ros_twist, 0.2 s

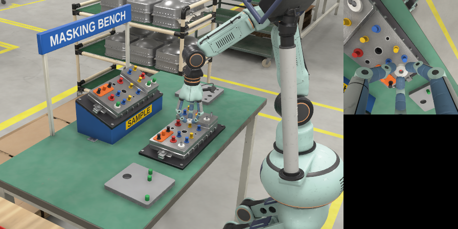R 292 234 149, 0 1 -100, -35 94 1, 21, tips 0 -18 147, 16 9 146, -16 9 146. Base. Camera -379 1573 949, 43 -77 -46, -86 -51 4

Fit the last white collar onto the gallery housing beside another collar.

twist: {linear: {x: -0.004, y: -0.245, z: -0.001}, angular: {x: 0.00, y: 0.00, z: -0.23}}
gripper: {position: 0.006}
thumb: {thumb_x: 0.000, thumb_y: 0.000, thumb_z: 0.000}
index: {index_x: -0.002, index_y: 0.006, index_z: 0.001}
middle: {middle_x: 0.002, middle_y: 0.005, middle_z: 0.001}
cmd_vel: {linear: {x: 0.000, y: 0.000}, angular: {z: 0.00}}
